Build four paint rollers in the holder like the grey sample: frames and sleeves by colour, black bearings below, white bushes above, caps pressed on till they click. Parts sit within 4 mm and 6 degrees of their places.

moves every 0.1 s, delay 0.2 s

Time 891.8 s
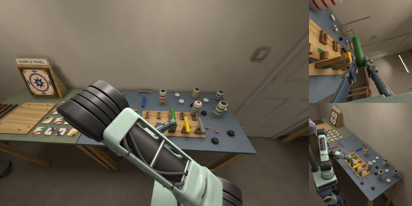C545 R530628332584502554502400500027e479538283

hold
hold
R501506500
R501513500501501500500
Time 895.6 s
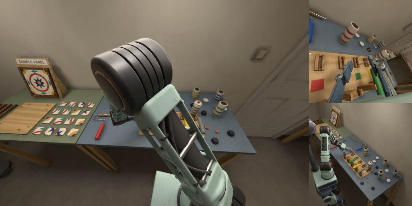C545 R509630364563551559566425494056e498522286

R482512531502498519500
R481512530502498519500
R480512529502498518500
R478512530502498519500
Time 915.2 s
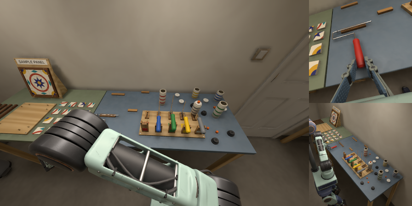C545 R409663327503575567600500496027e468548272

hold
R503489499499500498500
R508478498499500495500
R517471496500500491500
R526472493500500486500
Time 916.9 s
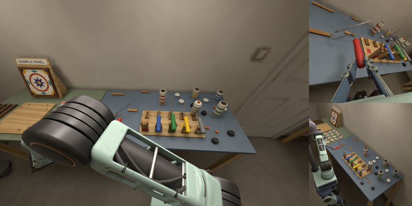C545 R447637323553555565573431499027e474539272

R530491505500500482500
R531491507500500482500
R531492508499500481500
R531492508499500481500
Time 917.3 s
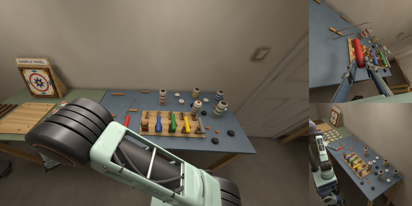C545 R459634324565540565554416499027e473541273

R530493509500500481500
R529494510500500482500
R529497511500501483500
R525500510500500485500
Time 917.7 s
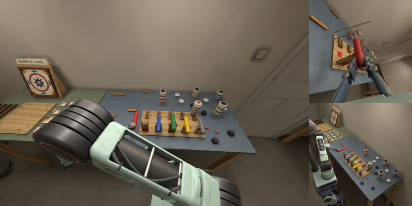C545 R474630328574519565525403500027e471544275

R518505508500500488500
R509507504500500494500
R504505502500500498500
hold
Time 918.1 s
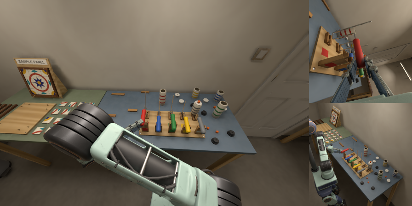C545 R484629332576503565504400500027e469550277

hold
hold
R500506499
R500512498501501500500
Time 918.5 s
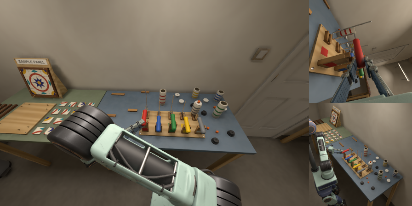C545 R485631333576500565501400500027e469551278

R499514499
R499513500
R500510500
R501508500499500500500
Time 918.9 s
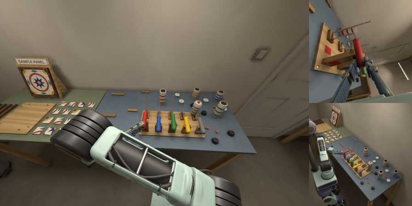C545 R485636333577500564500400499027e467555278

hold
hold
hold
hold
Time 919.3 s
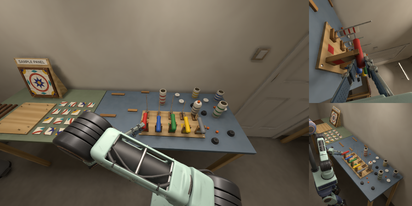C545 R485639333577500564500400500027e466558279

R500500500500500500500
hold
R500500500500500500521
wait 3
R498500499
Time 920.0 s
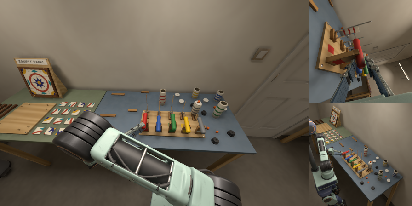C545 R485639333577500564500400500038e466558279

R490500492
R482499485e492505483
R479497482e492503478
R482492484e494499478
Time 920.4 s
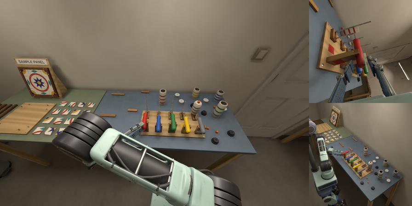C545 R484639332577500564500400500048e465558278

R492481491500501501500e500487481
R501471495501502502500
R510466498502502503500
R517465499502503504500
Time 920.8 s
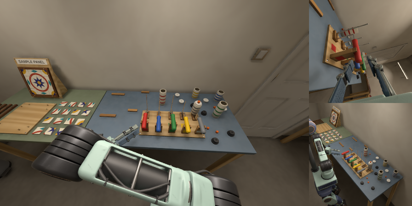C545 R477635325577501563501400500048e463557269

R525465500504505505500
R531468500505507507500
R537472501506508509500
R542476501506509511500
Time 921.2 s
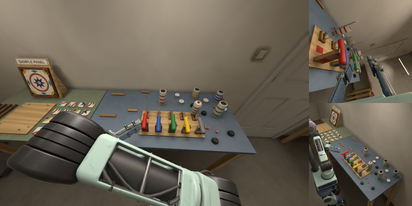C545 R484620325580504560507400496048e471542268

R547479503507510512500
R549483506508511512500
R547487508508511513500
R546490509507511513504
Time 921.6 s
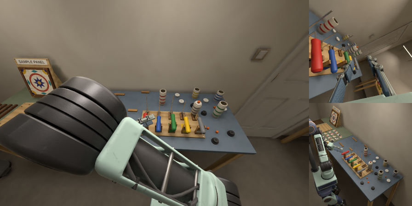C545 R502609326586512550522404485048e484526269

R545493511507511513500
R543495513508510513505
R540497515508510513500
R540498516508510513503
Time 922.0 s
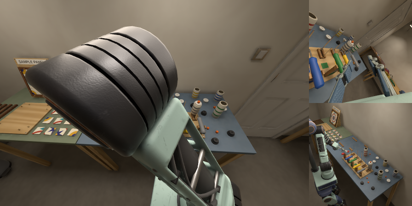C545 R522604330589525537537412470052e499515271

R538499519507510512500
R537500521507510513503
R536500523508510513500
R534500524508510513503
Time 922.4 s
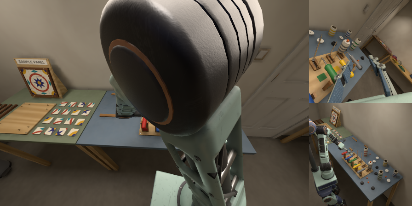C545 R539603338588539527547425454058e512509272

R533501526507509513500
R532501528508509513503
R531502530508510513500
R528504532508510513500
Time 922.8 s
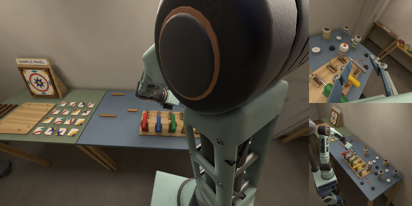C545 R555603349582554519552441439064e521507275

R527506535508510513500
R526507536508509513500
R525510538508509513500
R524514540508509513500
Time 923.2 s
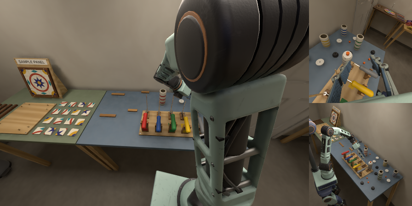C545 R567605363573567513551459424067e525508282

R522518542508509513500
R519520541507509512500
R517525540507509511500
R514529538507507510500
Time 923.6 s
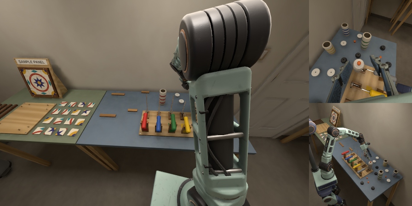C545 R578611380560579511545478414067e528514295

R511532533506506509500
R508535528505505508500
R506539524504504507500
R504542519504503505500
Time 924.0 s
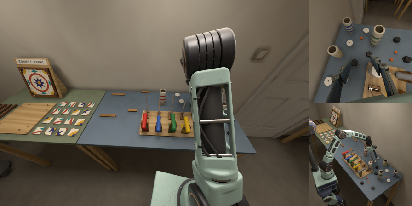C545 R585622397549587511536492407067e534524311

R502543513503502503500
R500542508502501503500
R499532505
R500521502
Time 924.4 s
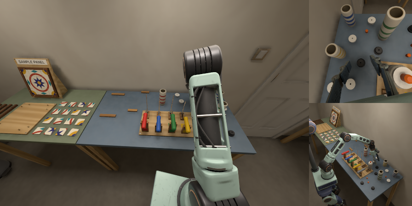C545 R587640405543590513530499405067e538535322

R500509500
R500503499
hold
hold
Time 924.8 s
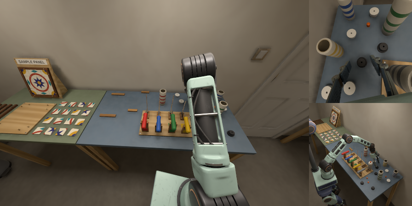C545 R587650407541590513530500405067e538540325

R499511501500500500493
R499522501500501500488
R500525501
R500520501
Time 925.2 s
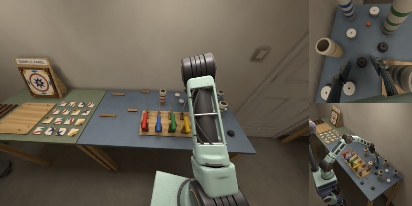C545 R587651407541590514531500405066e538541326

R500513499
hold
R500500500
R500499500500499500493
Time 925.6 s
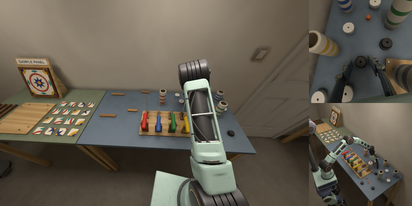C545 R587660407541590513530500404055e538546329

hold
R500500500500500500500
hold
hold
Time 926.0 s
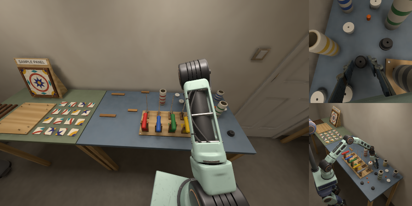C545 R587660407541590513530500405048e538546329

R500500500500500500476
hold
hold
hold
hold
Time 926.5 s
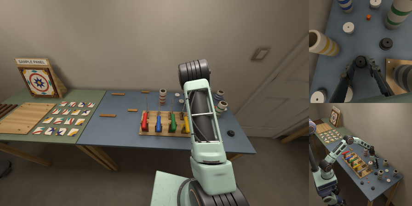C545 R587660407541590513530500405036e538546329

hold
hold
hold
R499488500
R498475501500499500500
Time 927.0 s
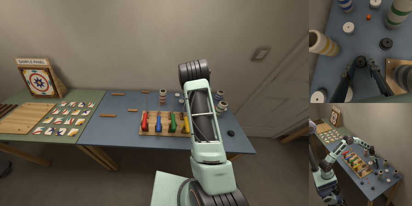C545 R587660407541590513530500405035e538546329

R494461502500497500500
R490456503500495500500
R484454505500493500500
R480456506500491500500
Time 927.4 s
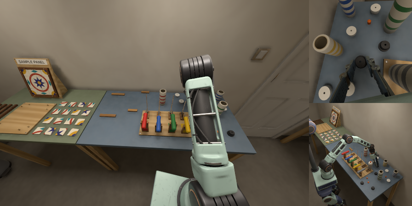C545 R586651407541590514532500405037e538540325

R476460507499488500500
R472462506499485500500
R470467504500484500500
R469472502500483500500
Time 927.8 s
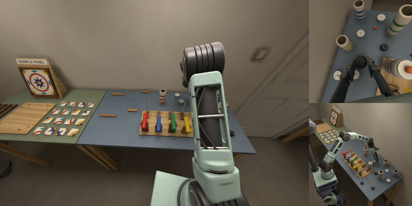C545 R577631410538590520545500411036e537530317

R469476500500482500500
R472479498500482500500
R473482495500482500500
R474484491500483501500
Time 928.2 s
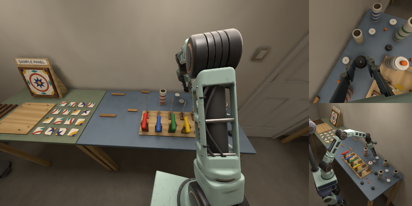C545 R566620411533590528564500423035e536522309

R476486489500483501500
R478487486499482500500
R479488484499482500500
R479488481500482500500
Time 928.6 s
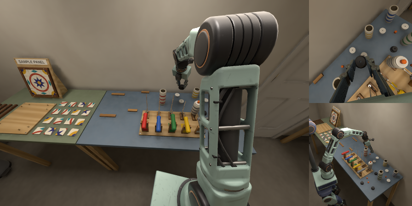C545 R553611407523590538584501446035e538515299

R482488478500483500500
R483488476499483500500
R484489473499482501500
R486490471499482501500
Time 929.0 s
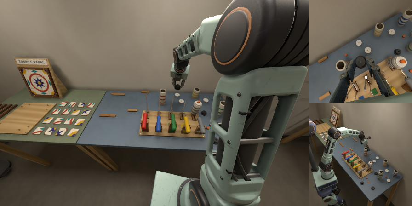C545 R544606399513590543596500471035e541508288

R488492470500483500500
R490494471499485500500
R493499479499490500500
R496502487499494500500
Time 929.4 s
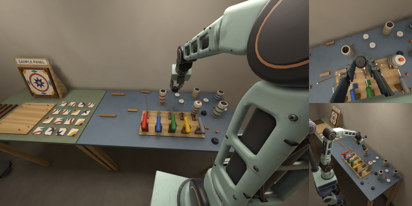C545 R538601386501589545600500497035e544503274

hold
R500501499
hold
hold
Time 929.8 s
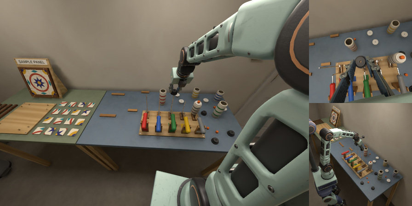C545 R536601379496590544600500508035e545502269

R501508499500499500500
R501515499
R501519500
R500521500
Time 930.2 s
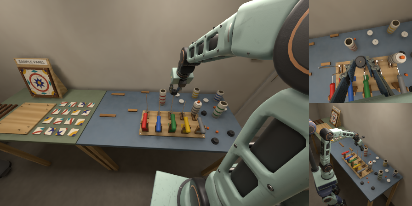C545 R536602379496590543600500508035e545502269

R500530500
R500540500
R500554498
R500552499
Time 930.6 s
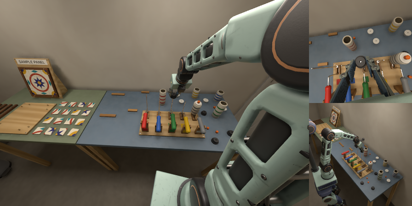C545 R536610380496589545600500509036e545503274

R500550499
R499549499
R499549502
R500545498
